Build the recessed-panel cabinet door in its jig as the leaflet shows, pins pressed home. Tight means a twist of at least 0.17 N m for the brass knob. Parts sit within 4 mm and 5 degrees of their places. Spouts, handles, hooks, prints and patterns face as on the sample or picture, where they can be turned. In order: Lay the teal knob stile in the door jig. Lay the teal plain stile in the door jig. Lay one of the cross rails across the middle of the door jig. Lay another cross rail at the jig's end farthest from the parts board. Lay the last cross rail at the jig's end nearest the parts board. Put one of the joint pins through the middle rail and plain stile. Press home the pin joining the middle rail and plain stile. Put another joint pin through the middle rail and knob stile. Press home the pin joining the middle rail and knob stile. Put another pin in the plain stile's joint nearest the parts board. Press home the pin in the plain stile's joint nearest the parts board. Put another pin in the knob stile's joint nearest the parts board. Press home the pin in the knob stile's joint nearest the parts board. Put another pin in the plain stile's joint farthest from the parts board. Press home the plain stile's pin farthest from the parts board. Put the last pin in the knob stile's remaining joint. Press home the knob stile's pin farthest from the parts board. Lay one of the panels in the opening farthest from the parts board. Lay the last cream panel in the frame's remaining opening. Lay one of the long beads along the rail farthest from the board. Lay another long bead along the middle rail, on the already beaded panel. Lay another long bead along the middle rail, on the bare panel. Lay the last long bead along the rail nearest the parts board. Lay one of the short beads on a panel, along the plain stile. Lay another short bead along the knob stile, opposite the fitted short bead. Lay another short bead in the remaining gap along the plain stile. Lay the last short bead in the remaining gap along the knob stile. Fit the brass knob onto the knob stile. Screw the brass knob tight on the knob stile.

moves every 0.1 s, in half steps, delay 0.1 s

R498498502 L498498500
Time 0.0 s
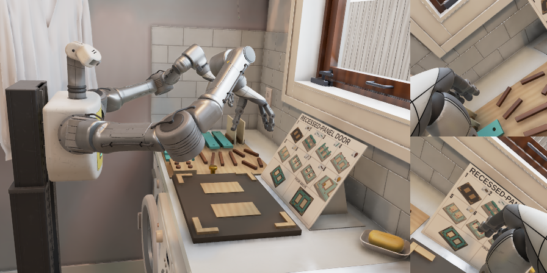C516 R546577556500600500598500521103t509490633i525612635m507613635r489613631e490566479 L521579656500600500402500479103t509510633i525388635m506387635r489387631e452569717

R498496502 L498496500
R496488499e502494502 L496490501e502494498
R496480499e502484502 L496480501e502484500
R496472501e504476503 L496472501e502476500
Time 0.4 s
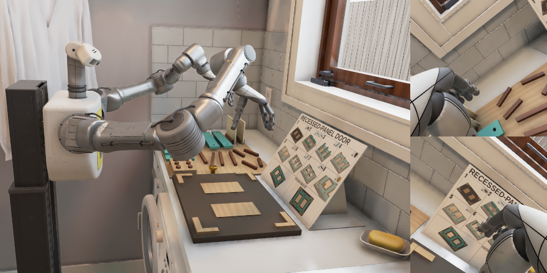C516 R546576556500600500598500521103t509490633i525612635m507613635r489613631e490565479 L521578656500600500402500479103t509510633i525388635m506387635r489387631e452568717

R498466502e503468505 L496466499e502470498
R498458500e503464505 L498458500e503464496
R498450500e503460507 L498452500e503460496
R498452502e503460507 L498452500e503460496
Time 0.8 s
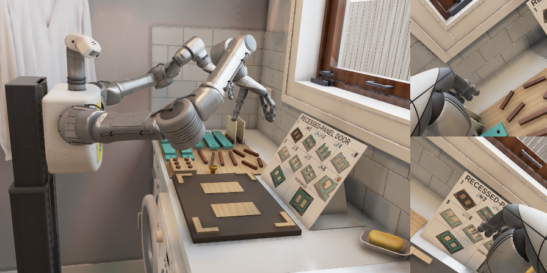C516 R546568556500600500598500521103t509490633i525612635m507613635r489613631e490558479 L521570656500600500402500479103t509510633i525388635m506387635r489387631e452561717

R496462501e503468505 L498462502e502468498
R496464499e504468503 L498464502e502470498
R498460500e504466503 L498462502e502466498
R498462500e504464503 L496462499e502466500
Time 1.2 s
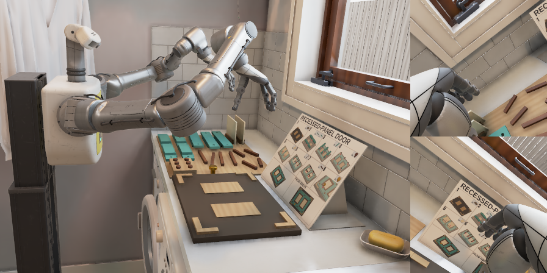C516 R546559556500600500598500521103t509490633i525612635m507613635r489613631e490549479 L521561656500600500402500479103t509510633i525388635m506387635r489387631e452552717

R496458501e504460503 L496456499e502462498
R496454501e503458505 L498454500e502458498
R498456500e503460505 L498456502e502460498
R498458500e504462503 L496458501e502462498
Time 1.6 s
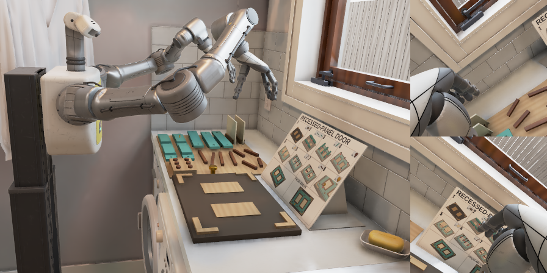C516 R546550556500600500598500521103t509490633i525612635m507613635r489613631e490540479 L521552656500600500402500479103t509510633i525388635m506387635r489387631e452543717

R498456500e503460505 L496456501e502460498
R496456501e503460505 L498456500e502462498
R496458501e504462503 L498460500e502464498
R498456500e504460503 L496458499e502462498
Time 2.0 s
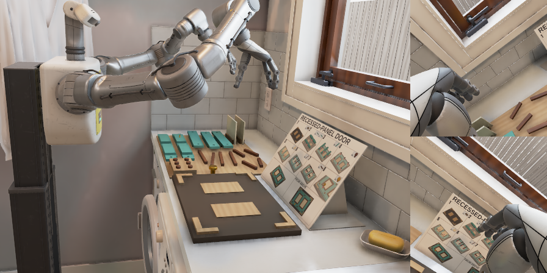C516 R546541556500600500598500521103t509490633i525612635m507613635r489613631e490531479 L521543656500600500402500479103t509510633i525388635m506387635r489387631e452534717

R498456500e504458503 L496456501e502460498
R496454501e504458503 L498454502e502458498
R496452501e503456505 L498452500e502456498
R496452501e503458505 L496452499e502456498
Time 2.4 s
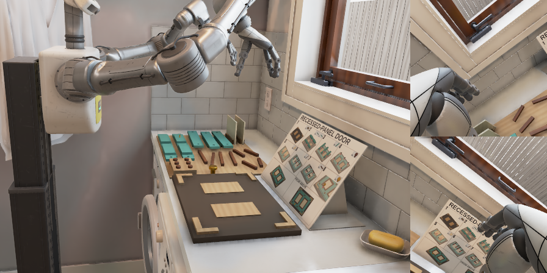C516 R546531556500600500598500521103t509490633i525612635m507613635r489613631e490521479 L521533656500600500402500479103t509510633i525388635m506387635r489387631e452525717

R498456500e503460505 L496456501e502460498
R498460500e504462503 L496458501e502464498
R498454500e503460505 L498456500e502460498
R496456501e503460505 L498458500e502462498
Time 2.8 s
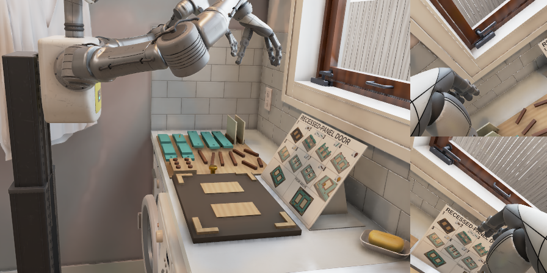C516 R546522556500600500598500521103t509490633i525612635m507613635r489613631e490512479 L521524656500600500402500479103t509510633i525388635m506387635r489387631e452515717

R496458501e503462505 L496458501e502464498
R496460501e504464503 L496460501e502464498
R496458501e504462503 L496458499e502462498
R496460499e504462503 L496462499e502464498
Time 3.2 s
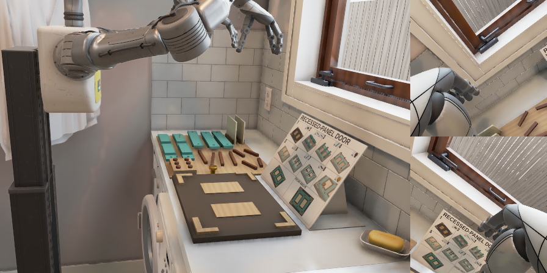C516 R546513556500600500598500521103t509490633i525612635m507613635r489613631e490503479 L521515656500600500402500479103t509510633i525388635m506387635r489387631e452506717

R498466500e502466500 L498466500e502466500
R498476502e504474503 L498474502e502476500
R496484501e503486505 L496484501e502486500
hold
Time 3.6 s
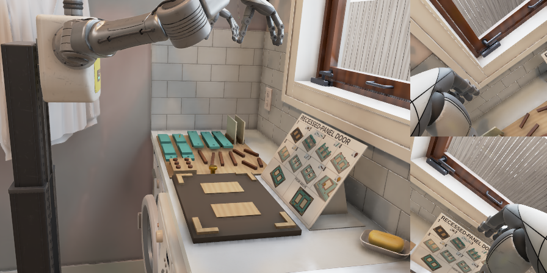C516 R546507556500600500598500521103t509490633i525612635m507613635r489613631e490495479 L521508656500600500402500479103t509510633i525388635m506387635r489387631e451498717

R498494500
L498496500
hold
hold
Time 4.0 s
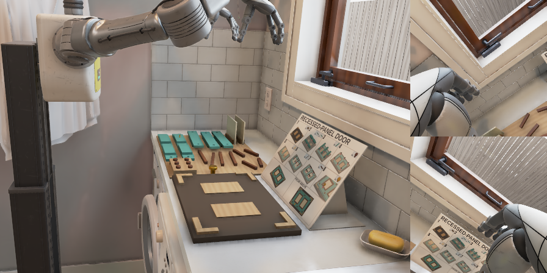C516 R546506556500600500598500521103t509490633i525612635m507613635r489613631e490494479 L521508656500600500402500479103t509510633i525388635m506387635r489387631e451498717

hold
B500494498
B499484493
B498471488
B497460484
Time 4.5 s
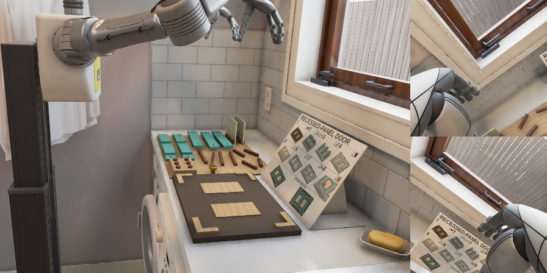C516 R546506553500600499598500520103t509490633i525612635m507613635r489613631e490494475 L522508653500600499402500480103t509510633i525388635m506387635r489387631e453497713

B497451481
B496446478
B496443477
B496443477
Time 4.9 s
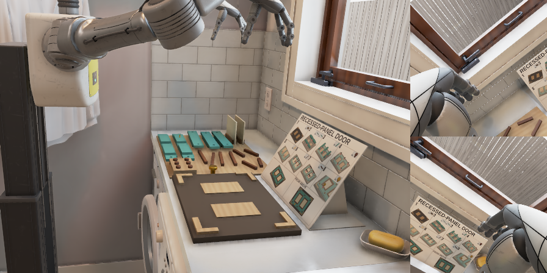C516 R547506521500600500599500515103t509490633i525612635m507613635r489613631e486494448 L529508622500600500401500485103t509510633i525388635m506387635r489387631e463497688

B496446478
B496452480
B497460484
L496498508 B498470488
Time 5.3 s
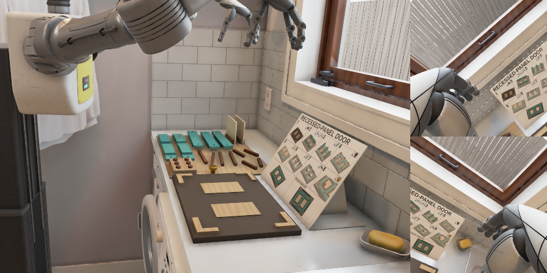C516 R545506486500600500600500508103t509490633i525612635m507613635r489613631e480494418 L534508589500600500400500492103t509510633i525388635m506387635r489387631e473497660

B499482492
hold
hold
hold
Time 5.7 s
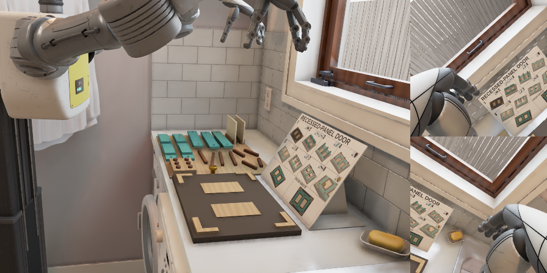C516 R544506473500600501600500506103t509490633i525612635m507613635r489613631e477494407 L535508575500600501400500494103t509510633i525388635m506387635r489387631e475498649

hold
hold
R496500488
hold
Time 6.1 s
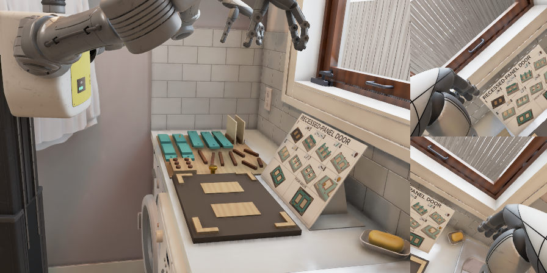C516 R544506475500600500600500506103t509490633i525612635m507613635r489613631e477494407 L535508578500600500400500494103t509510633i525388635m506387635r489387631e476497649

hold
hold
hold
E504501
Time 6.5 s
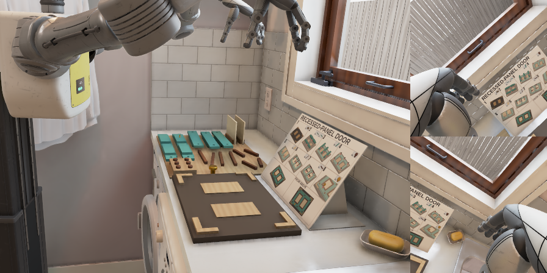C516 R544506474500600500600500506103t509490633i525612635m507613635r489613631e477494407 L535508576500600500400500494103t509510633i525388635m506387635r489387631e476497648

E524507
E552515
E578523
E586525
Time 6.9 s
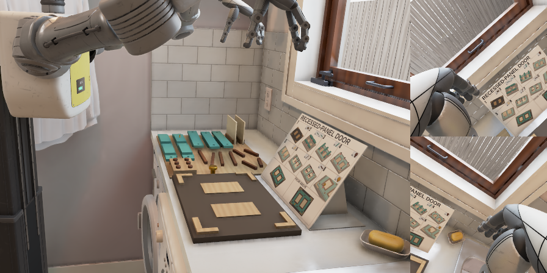C516 R544506474500600500600500506103t509490633i525612635m507613635r489613631e477494407 L535508577500600500400500494103t509510633i525388635m506387635r489387631e476497649

E572521
hold
hold
hold
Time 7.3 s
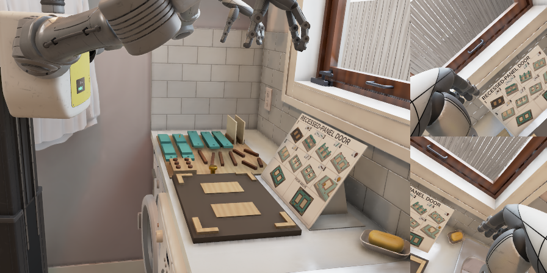C516 R544506474500600500600500506103t509490633i525612635m507613635r489613631e477494407 L535508577500600500400500494103t509510633i525388635m506387635r489387631e476497648

hold
hold
hold
hold
Le508512493
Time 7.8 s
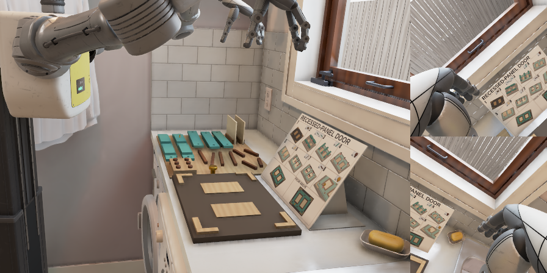C516 R544506474500600500600500506103t509490633i525612635m507613635r489613631e477494407 L535508577500600500400500494103t509510633i525388635m506387635r489387631e476497648

Le518534484
Le528552473
L498500499e532560464
Le528556467
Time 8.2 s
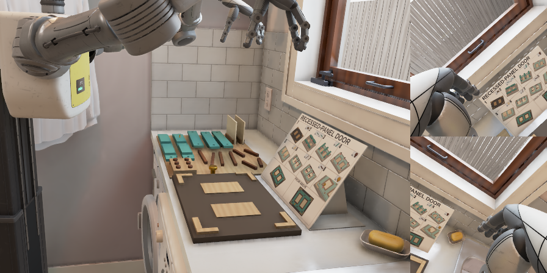C516 R544506474500600500600500506103t509490633i525612635m507613635r489613631e477494407 L535508577500600500400500494103t509510633i525388635m506387635r489387631e479504646

hold
hold
hold
hold
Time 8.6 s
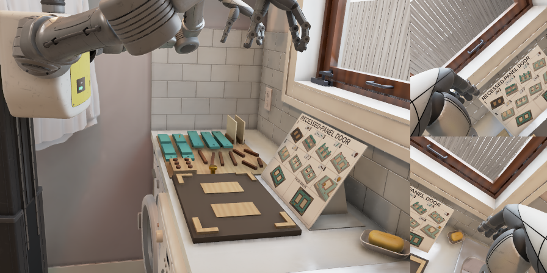C516 R544506474500600500600500506103t509490633i525612635m507613635r489613631e477494407 L535508577500600500400500494103t509510633i525388635m506387635r489387631e482510642

R497498501
R498498495 L495504506t500497501i500503501m500503500r500503500
R497498481500504500500 L487516518t501494501i500506501m500506500r500506500e481500529
R496498470500508500500 L480532535500498500500t501491500i500509500m500509500r500509500e460492554
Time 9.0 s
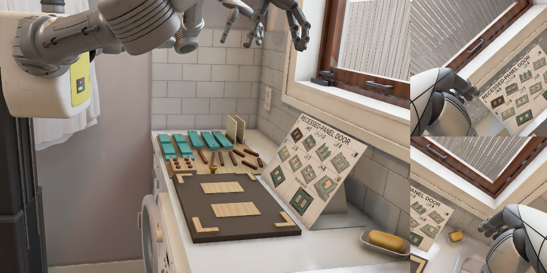C516 R544506473500600500600500505103t509490633i525612635m507613635r489613631e477494407 L535509578500600500400500494103t509509633i525389635m506389635r489388631e482511642

R495498467500508500500e493502492 L469552554t502490500i500510500m500510500r500510500e445512568
R495498467500508500500e488504488 L461566568500498500500t502491499i500509499m500511500r500511500e438538571
R494498469500506500500 L458572573500496500500t502491500i500510500m500511500r500511500
R497498468498506499500 L461572572t502490500i500510500m500511500r500511500
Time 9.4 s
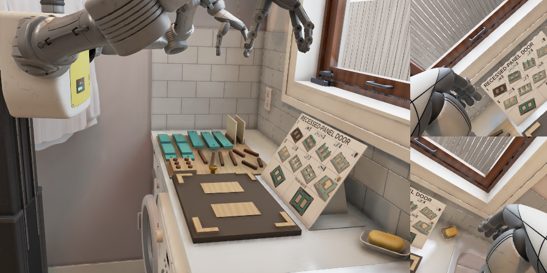C516 R544506465500600501600500499103t509490633i525612635m507613635r489613631e473494403 L528521589500600500400500493078t511496634i525402635m506402635r489401631e471513656

R498498471498506499500 L462572571499496502500t502489500i500511500m500511500r500511500
R495498476500506500500 L462572570t500497500i500501500m500501500r500505500
L461572572500496500500t501484499i500508499m500504499r500505500
L459572572t500500501i500502500m500502500r500501500
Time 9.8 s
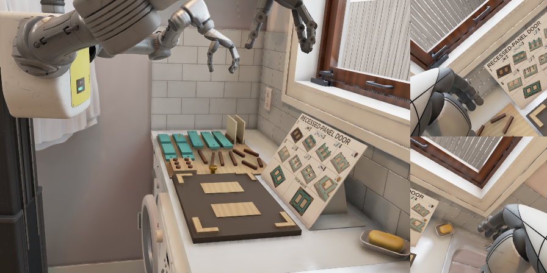C516 R544506460500600500600500495103t509490633i525612635m507613635r489613631e469494400 L520538605500600500400500490059t513487634i525411636m506411635r489412631e452522670

L459574572500496500500t500498500i500504500m500505500r500502500
L461574572
L462572571r500501500
L460572570502496501500
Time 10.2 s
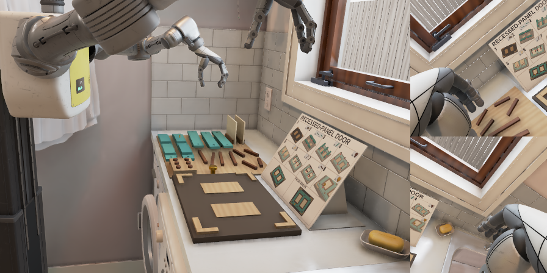C516 R543506460500600500600500495103t509490633i525612635m507613635r489613631e469494400 L512554621500600500401500488051t513483634i525415635m506415635r489414631e429526681

L459574572
L460574570500496500500
L459574572500496500500
L459574572500496500500
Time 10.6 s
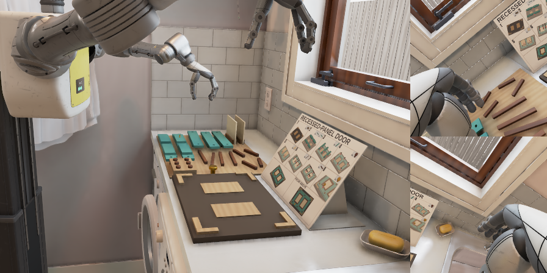C516 R543506460500600500600500495103t509490633i525612635m507613635r489613631e469494400 L504570636500600500401500486051t513483634i525415635m506416635r489415631e408524685

L459574572500496500500
L459574572502496501500
L460576570502496501500
L460574570500496500500
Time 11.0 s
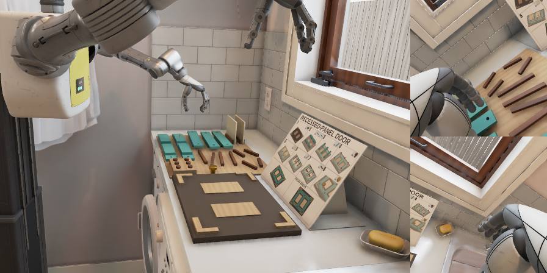C516 R543506460500600500600500495103t509490633i525612635m507613635r489613631e470494400 L496587652500600500401500483051t513483634i525415635m506416635r489415631e391523686

L460574570500496500500
L460572570
L460572570502496501500
L462570566503496499500
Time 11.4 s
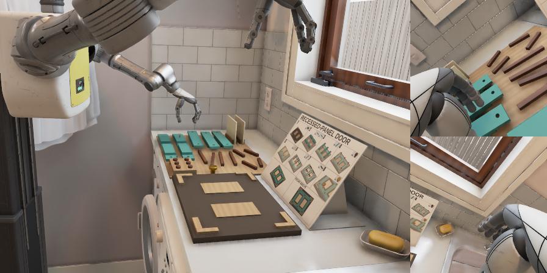C516 R543506460500600500600500495103t509490633i525612635m507613635r489613631e470494400 L487603668500600499402500481051t513483634i525415635m506416635r489415631e380529684

L466566555501496498500
L475558541
L487544520
L496526505
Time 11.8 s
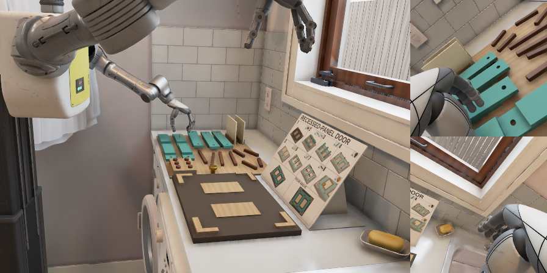C516 R543506460500600500600500495103t509490633i525612635m507613635r489613631e470494400 L481618679500600500402500479051t513483634i525416635m506416635r489415631e373536681

L498510499
R497500497
hold
hold
hold
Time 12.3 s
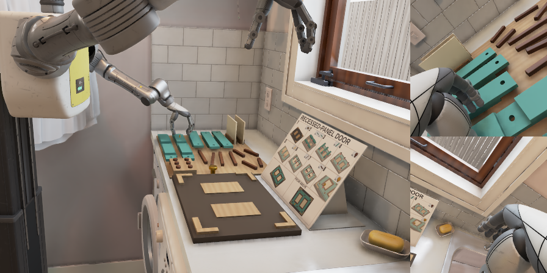C516 R544506460500600500600500495103t509490633i525612635m507613635r489613631e470494400 L481620679500600500402500479051t513483634i525416635m506416635r489415631e373539681

hold
R495498496 L497496497
hold
R495498496 L497496497
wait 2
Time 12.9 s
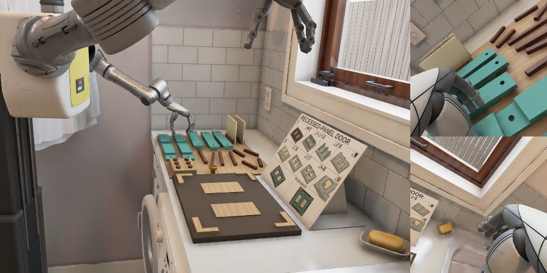C516 R543506460500600500600500495103t509490633i525612635m507613635r489613631e469494400 L481620679500600500402500479051t513483634i525415635m506416635r489415631e373539681

L498510499
L501520498
L501526498
L501528498
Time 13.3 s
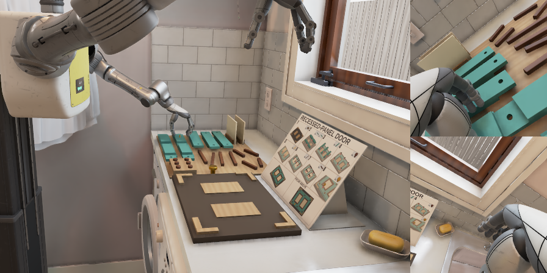C516 R543506460500600500600500495103t509490633i525612635m507613635r489613631e469494400 L481622679500600500402500479051t513483634i525415635m506416635r489415631e373541680

L499524497
L496518498
L492516499
L491514496
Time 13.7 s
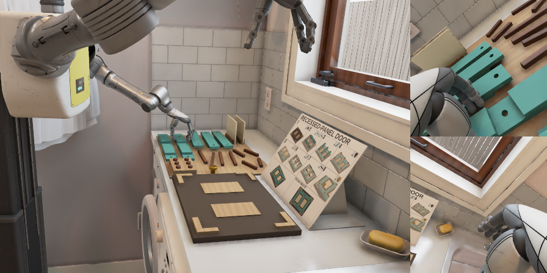C516 R543506460500600500600500495103t509490633i525612635m507613635r489613631e469494400 L482628679500600500402500479051t513483634i525416635m506416635r489415631e374546679

hold
L496500498
hold
hold
L498498499t500499500i500502500m500501500r500502500
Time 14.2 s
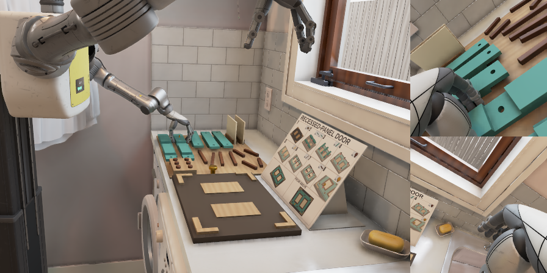C516 R543506460500600500600500495103t509490633i525612635m507613635r489613631e469494400 L481630679500600500402500479051t513483634i525415635m506416635r489415631e373548678

Lt501496500i500505500m500505500r500505500
Lr500505500
Lt501496500i500501500m500505500r500505500
Lt500501500i500501500m501500500r500505500
Lt501485498i499509499m500504499r500505500
